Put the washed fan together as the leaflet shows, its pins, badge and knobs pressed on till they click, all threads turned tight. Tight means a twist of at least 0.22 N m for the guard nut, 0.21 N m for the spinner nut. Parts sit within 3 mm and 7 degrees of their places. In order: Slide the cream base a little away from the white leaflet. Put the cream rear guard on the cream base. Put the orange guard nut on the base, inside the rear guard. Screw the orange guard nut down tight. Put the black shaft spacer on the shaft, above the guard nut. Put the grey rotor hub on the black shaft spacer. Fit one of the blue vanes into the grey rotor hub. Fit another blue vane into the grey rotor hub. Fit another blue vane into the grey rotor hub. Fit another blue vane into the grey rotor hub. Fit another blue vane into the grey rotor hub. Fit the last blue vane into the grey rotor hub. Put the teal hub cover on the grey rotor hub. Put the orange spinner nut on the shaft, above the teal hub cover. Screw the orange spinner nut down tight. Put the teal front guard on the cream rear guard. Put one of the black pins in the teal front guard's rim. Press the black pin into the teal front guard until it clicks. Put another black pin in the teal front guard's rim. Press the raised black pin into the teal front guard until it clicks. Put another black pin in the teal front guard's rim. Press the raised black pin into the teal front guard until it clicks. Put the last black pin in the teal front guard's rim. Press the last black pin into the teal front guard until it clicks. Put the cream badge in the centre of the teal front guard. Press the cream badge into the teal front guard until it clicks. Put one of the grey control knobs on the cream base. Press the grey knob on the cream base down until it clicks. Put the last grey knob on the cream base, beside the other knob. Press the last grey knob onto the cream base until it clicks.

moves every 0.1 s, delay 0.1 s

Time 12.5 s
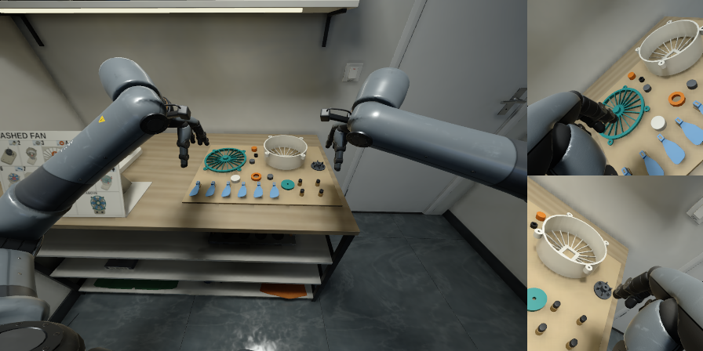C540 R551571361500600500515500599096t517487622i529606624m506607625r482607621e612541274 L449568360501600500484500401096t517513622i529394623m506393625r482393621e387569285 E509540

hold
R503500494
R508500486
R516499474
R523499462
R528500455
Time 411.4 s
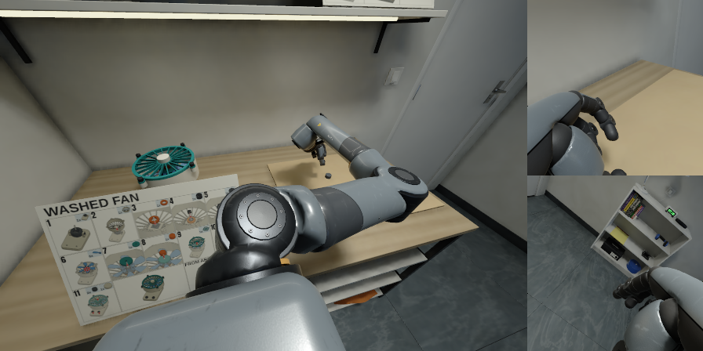C540 R609569188499600500597501525096t517487622i529606623m506607625r482607621e531531109 L571616414549587494481504402018t517478608i526430609m506456574r487460566e562563311 E576540

L514528490
L503521493
hold
hold
hold
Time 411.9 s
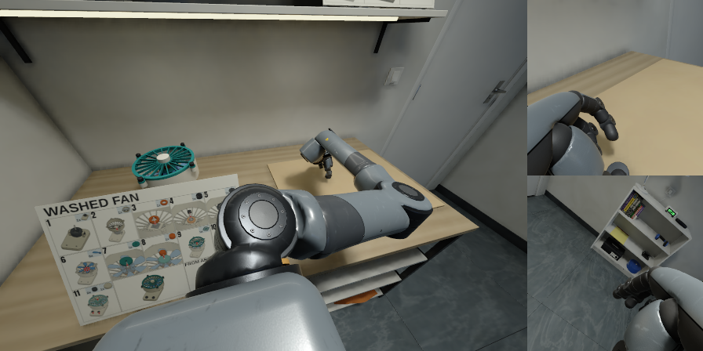C540 R609569188499600500597501525096t517487622i529606623m506607625r482607621e531531109 L575624411549587494481504402018t517478608i526430609m506456574r487460566e563567307 E576540

L499500500
L499501500
L500506500499500500500
L500512500
L500518500
L499520500
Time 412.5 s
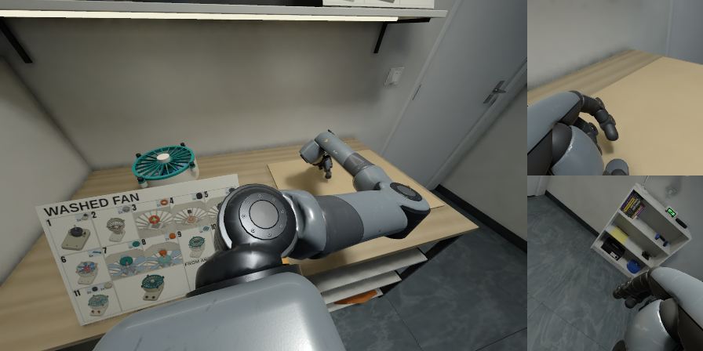C540 R609569188499600500597501525096t517487622i529606623m506607625r482607621e531531109 L575628411550587493481503402018t517478608i526430609m506456574r487460566e562570308 E576540

L500517500e498505502
L500512500
L500505500
hold
Lt500498500i500503500
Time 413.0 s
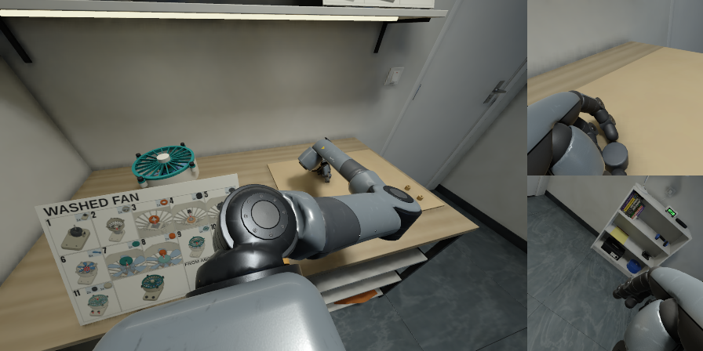C540 R609569188499600500597501525096t517487622i529606623m506607625r482607621e531531109 L575634411550587493481503402018t518478608i526430609m506456574r487460566e561571309 E576540

Lt500496500i500505500
L500501500
Lt499497500i499505500
Lt499502500i500501500
Lt500499499i500502498m500500499r500500499
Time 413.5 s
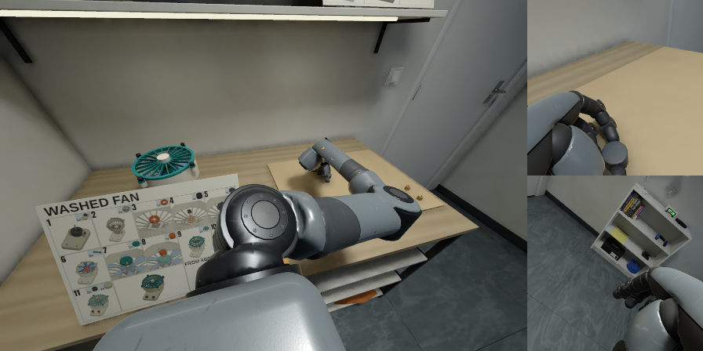C540 R609569188499600500597501525096t517487622i529606623m506607625r482607621e531531109 L575634411549587493481503402013t518475608i526434609m506456574r487460566e561571309 E576540

Lt500497499i500503498m500500497r500500497
hold
Li500503500m500500497r500500497
Lt500499500m500500497r500500497
Li500502500m500500497
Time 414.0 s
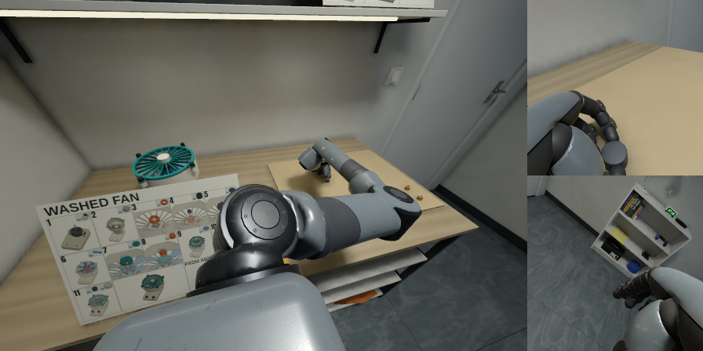C540 R609569188499600500597501525096t517487622i529606623m506607625r482607621e531531109 L575634411549587493481503402012t518474607i526435609m506456571r487459563e561571308 E576540

L500499500i500503499m500500497r500499498
L499491500
L496481500500499500500
L482472500500496500500
L466468498500492500500m500500501
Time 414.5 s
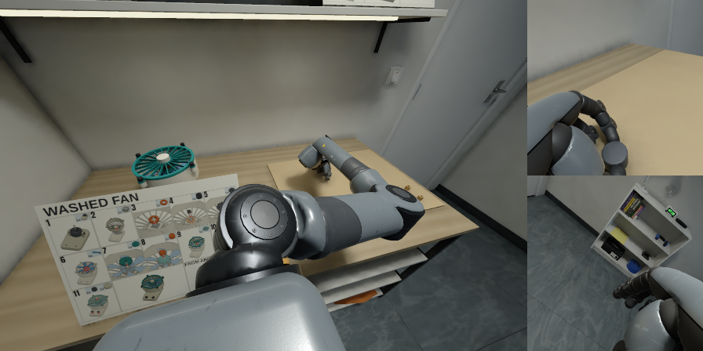C540 R609569188499600500597501525096t517487622i529606623m506607625r482607621e531531108 L573629410549587494483503402012t518474608i526435609m506456568r487459560e563568307 E576540

L452469496500486500500e506483493
L446474493499479500500e506482491
L444480491499473500500t500498499m500500499e507484485
L446484490500470500500i500504498r500500499e506485484
L445486488500469500500t500497499m500499498r500500498
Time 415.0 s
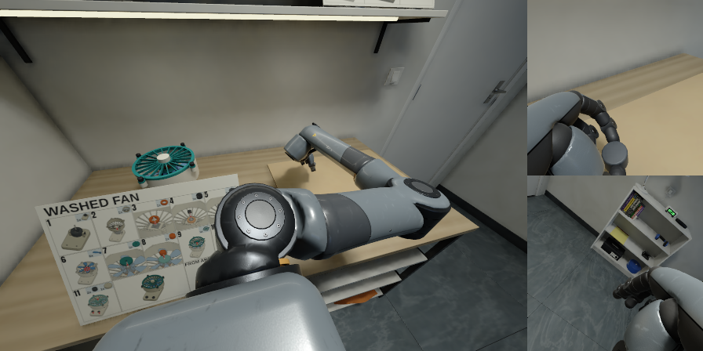C540 R609569188499600500597501525096t517487622i529606623m506607625r482607621e531531109 L547615408549586512519503402012t518474607i526435609m506456568r487459560e566560301 E576540

L446489487499468501500i499505498m500499498r500499498
L445492486499467501500m500500497r500499498
L447493485499468501500m500500498r500499498
L446495484500468501500m500500498
L447497483500467501500
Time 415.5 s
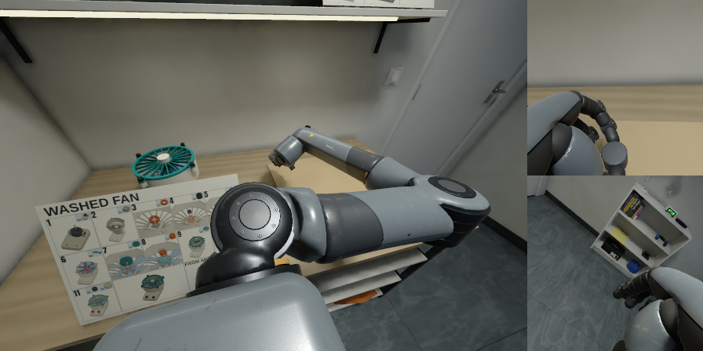C540 R609569188499600500597501525096t517487622i529606623m506607625r482607621e531531109 L517609401534587537570503429012t517474608i526435609m506456565r486457557e568553296 E576540

L447498482499467500500
L448499482500468500500
L448501481500468501500
L448503480500467501500
L449505479499467501500
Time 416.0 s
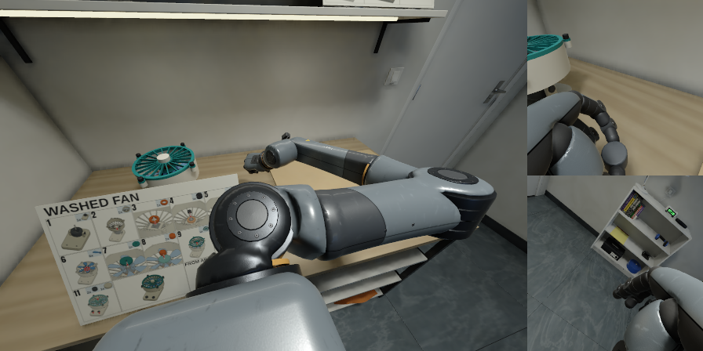C540 R609569188499600500597501525096t517487622i529606623m506607625r482607621e531531109 L488608391508587549598502480012t517474608i526435609m506455564r486457557e567555299 E576540

L449506479499468501500e493529518
L449506477500467501500e490526523
L450508476500468501500e487524527
L450510475500470501500e484523530
L449510474500473500500e481518534
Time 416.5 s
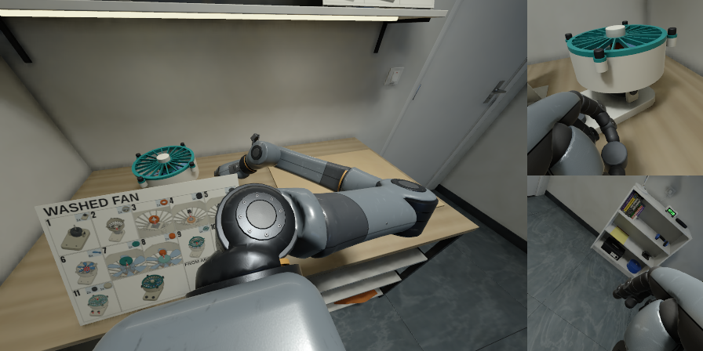C540 R609569188499600500597501525096t517487622i529606623m506607625r482607621e531531109 L460612379479587545592503538012t517474608i526435609m506455564r486457557e561568311 E576540

L450512473500478500500e479514534
L454512474500485500500t501498499i500504499e480510530
L463511477499492500500i500503499m500500501r500500501e483507523
L469509480499496500500e485505519
L473508482500498500500i500504498e487504516
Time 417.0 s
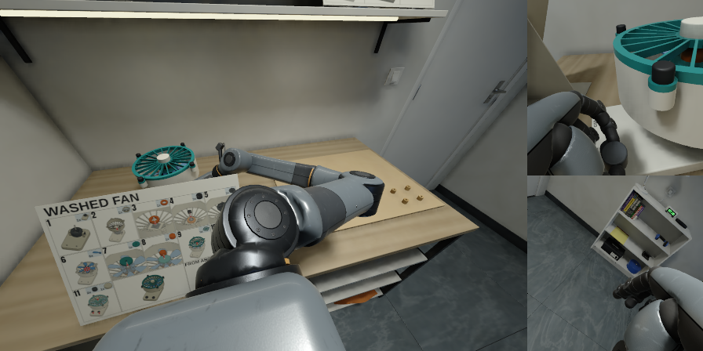C540 R609569188499600500597501525096t517487622i529606623m506607625r482607621e531531108 L436618365467587537577503564012t517474608i526435609m506455564r486457557e551573326 E576540

L475509482e487503515
L475509482r500500499e487503515
L476509483t501499499i500503499r500501500e485502516
L479508484i500502499m500500501r500501501e486501514
L483507487i500503499m500500502r500501502e488501511
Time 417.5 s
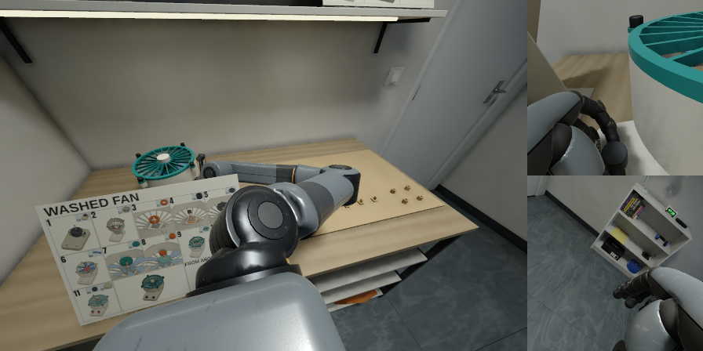C540 R609569188499600500597501525096t517487622i529606623m506607625r482607621e531531109 L423623356466587537576502565012t518474607i526435609m506455565r487458557e543574334 E576540

L490504492i500503499
Lm500501502r500500502
hold
Lm500500502
L500500500
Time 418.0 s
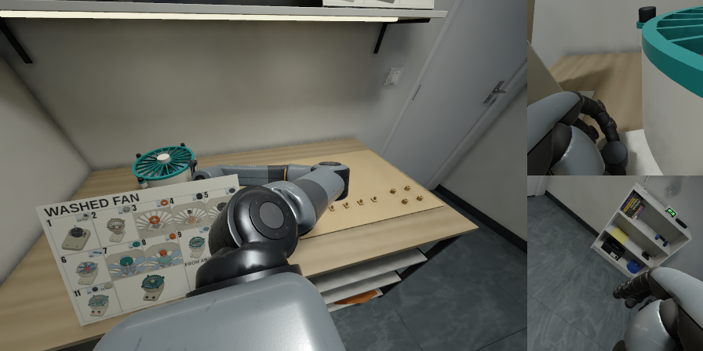C540 R609570188499600500597501525096t517487622i529606623m506607625r482607621e531531109 L419624353466587536576503565012t518474607i526434609m506456567r487458560e541575336 E576540

L497501499501500501500
L494503497502500502500
L492503496502500502500
L493503497502500501500
L496502498
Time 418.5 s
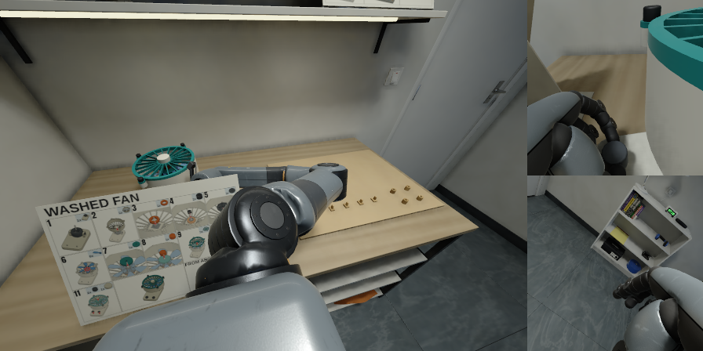C540 R609570188499600500597501525096t517487622i529606623m506607625r482607621e531531109 L416625352464585539576503565012t518474607i526434609m506456569r487458560e540576337 E576540

hold
hold
hold
L499500500500500501500
L499502499501500501500
L499504499
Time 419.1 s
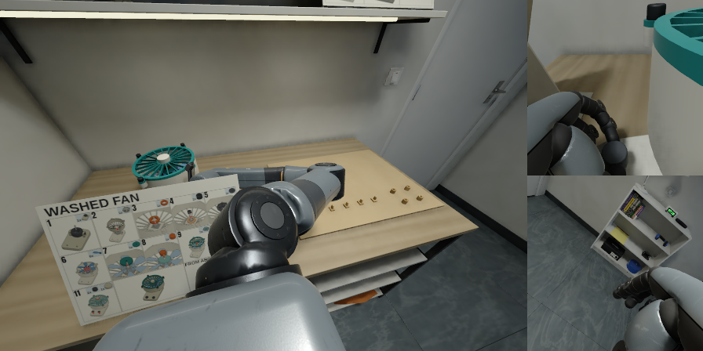C540 R609570188499600500597501525096t517487622i529606623m506607625r482607621e531531109 L416626351463584539576503565012t518474607i526434609m506456569r487458560e540577337 E576540

L500505500
L500505500
L500505500
hold
hold
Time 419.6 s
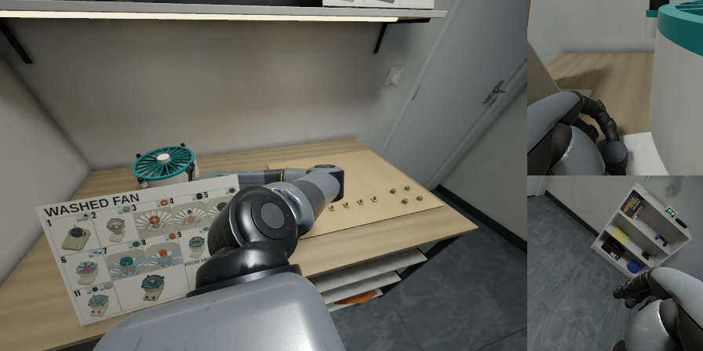C540 R609570188499600500597501525096t517487622i529606623m506607625r482607621e531531109 L415628351463584540576502565012t518474607i526434609m506456569r487458560e539578337 E576540

L500500500
hold
Lt499500500i500502500
Lt499500500i500501500
Lt500501500i500499500
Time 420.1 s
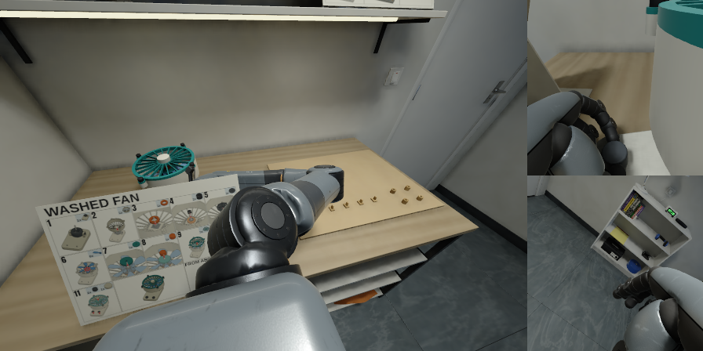C540 R609570188499600500597501525096t517487622i529606623m506607625r482607621e531531109 L415628351463584540576502565013t518474607i526434609m506456569r487458560e539578337 E576540

Lt501501500
Lt501502500i500498500
hold
hold
Li500499500m500500501r500500501
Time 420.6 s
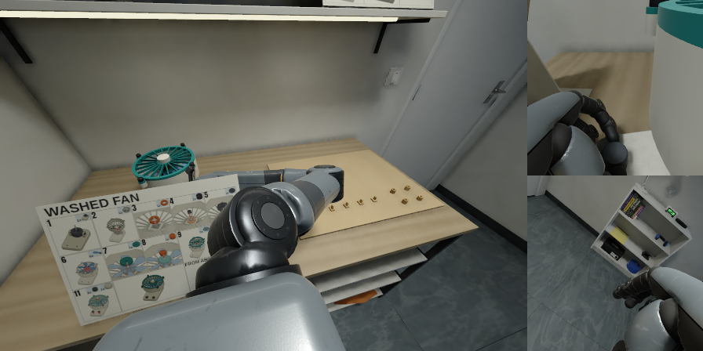C540 R609570188499600500597501525096t517487622i529606623m506607625r482607621e531531109 L415628351463584540576502565016t518476608i526432609m506456569r487458560e539578337 E576540

Lt499500500m500500504r500501504
Lm500501505r500501505
L500498500r500501504
L500491500m500500503
L499484499r500500501
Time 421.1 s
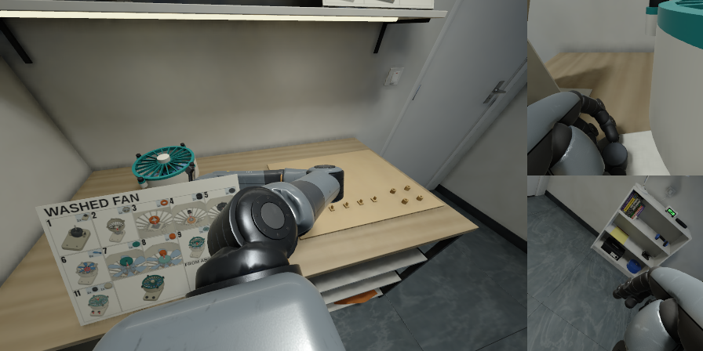C540 R609570188499600500597501525096t517487622i529606623m506607625r482607621e531531109 L415628351463584540576502565016t517476607i526431609m506457573r487460565e539577337 E576540

L494486496499500502500r500500501
L489491494497499504500
L488499493497499504500
L490505494497499503500
L494509497
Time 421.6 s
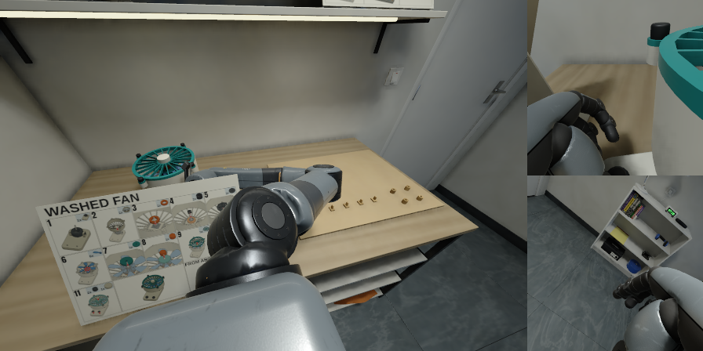C540 R609570188499600500597501525096t517487622i529606623m506607625r482607621e531531109 L411623349459584537575508566016t517476607i526431609m506456575r487460566e537580337 E576540

L498512499
L501514500
L500518500
L499516501t496502502
hold
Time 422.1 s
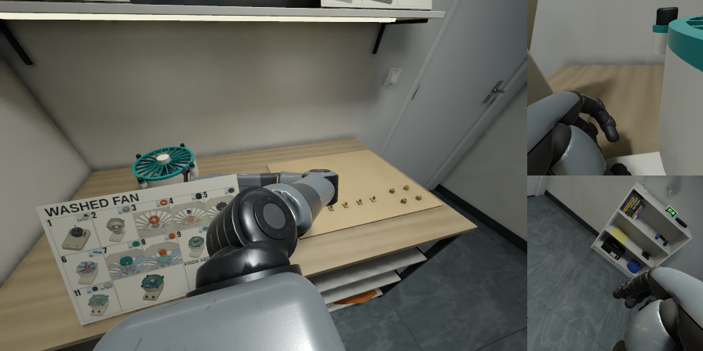C540 R609570188499600500597501525096t517487622i529606623m506607625r482607621e530531109 L410626349458583537575509566015t522475604i526431609m506456575r487460566e536581338 E576540

L498514501t493503504
R497498503 L498514501t492503504
L498513501t491503505
L499505502t490503505
L501498503t489503505
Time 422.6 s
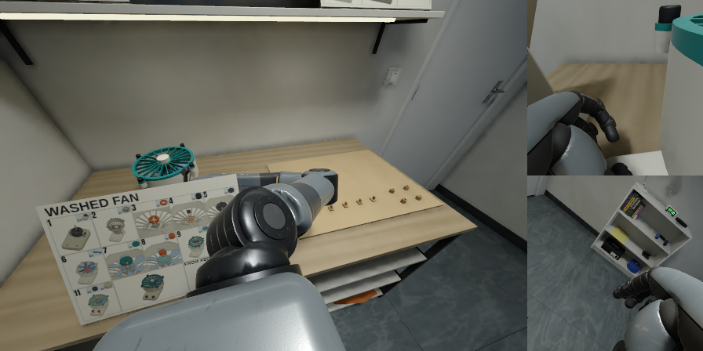C540 R609570188499600500597501525096t517487622i529606623m506607625r482607621e530531109 L410626348458583537575508566015t522476605i526431609m506456575r487460566e536581338 E576540

L508494506t489504505
L515491509
R502500499 L523491513
R501500498 L527491516t502500499e521496482
L530493517t506498497e521495480
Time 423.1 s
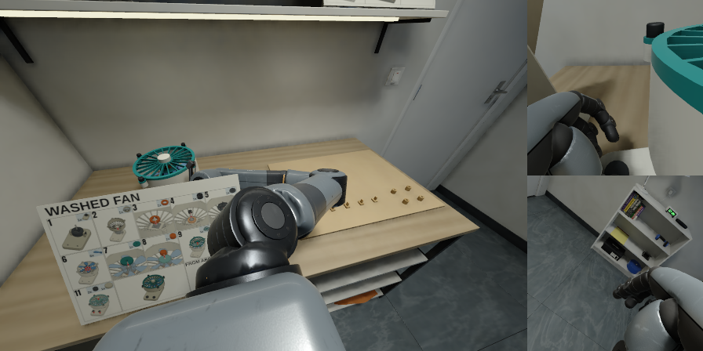C540 R609569188499600500597501525096t517487622i529606623m506607625r482607621e531531109 L418622352458584535575509566019t510479611i526431609m506456575r487460566e544579332 E576540

L530494516t506499497i500498499
L530495516499499499500t505506499i501492500
R500501501 L531495516t502512504i501487505
L536493517499499498500t500515512i501484513
L542492519499499498500t500512513i501490513e516490480
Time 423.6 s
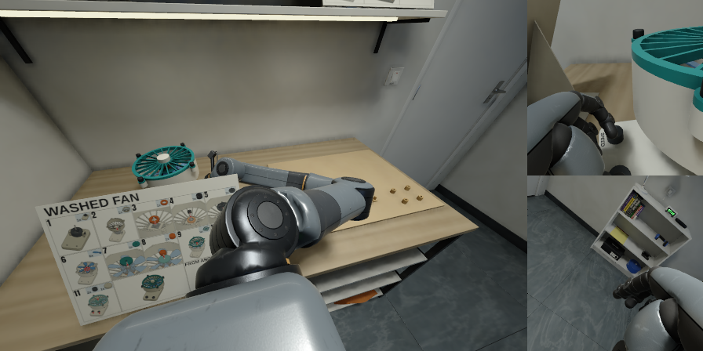C540 R609569188499600500597501525096t517487622i529606623m506607625r482607621e531531109 L435618361459585534574509567031t517486611i527421613m506456575r487460566e554577320 E576540

L545491519499499497500e515488481
L547491519498499497500i500498502e513488482
L548491519498499497500t500501501i500498501e511488484
R500500500 L547491519498498497500t500501500e509487488
L546491519498498497500e507488491
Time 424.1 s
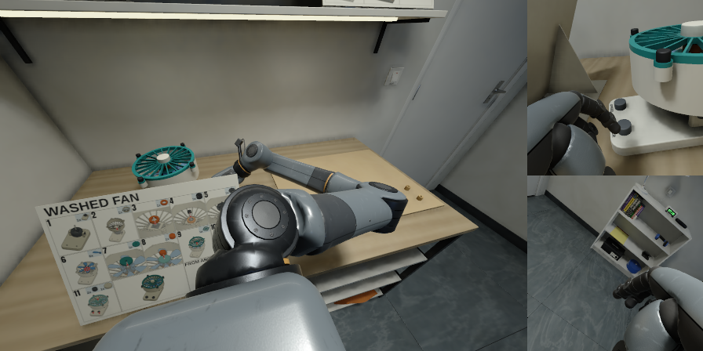C540 R609569188499600500597501525096t517487622i529606623m506607625r482607621e531531109 L460613371462587531573507568045t517495622i527411624m506456575r487460566e561570311 E576540

L543491517498499497500t500501500e506487493
L534493513499499497500
L522495509499499497500
L511498504
L503500501
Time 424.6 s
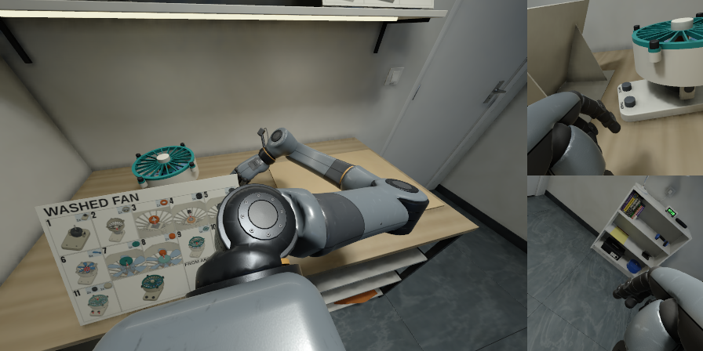C540 R609569188499600500597501525096t517487622i529606623m506607625r482607621e531531109 L478609378465590528571506570046t517496622i527411624m506456575r487460566e563566309 E576540

hold
hold
hold
hold
hold
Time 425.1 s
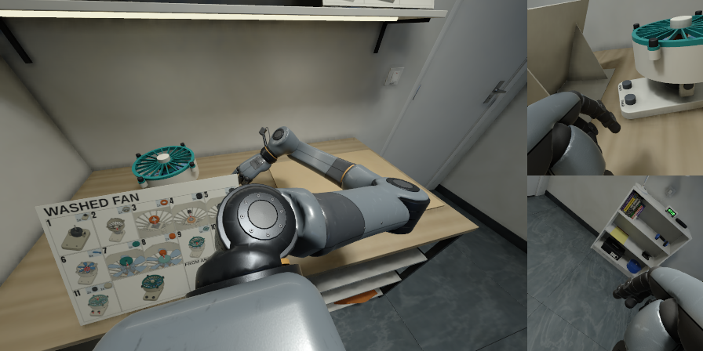C540 R609569188499600500597501525096t517487622i529606623m506607625r482607621e531531109 L478610378466590528571506570046t517496622i527411624m506456575r487460566e563566309 E576540

hold
hold
hold
hold
hold
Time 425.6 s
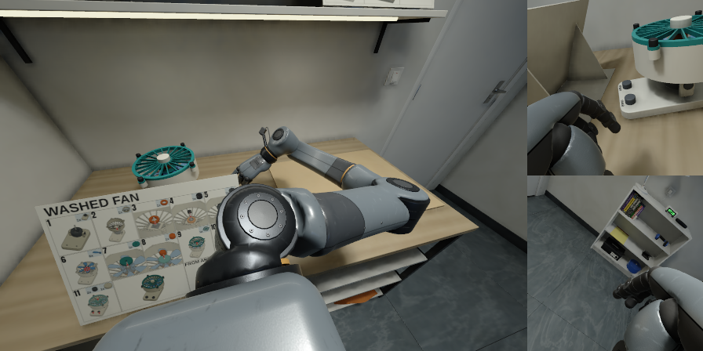C540 R609569188499600500597501525096t517487622i529606623m506607625r482607621e531531109 L478610378466590528571506570046t517496622i527411624m506456575r487460566e563566309 E576540

done
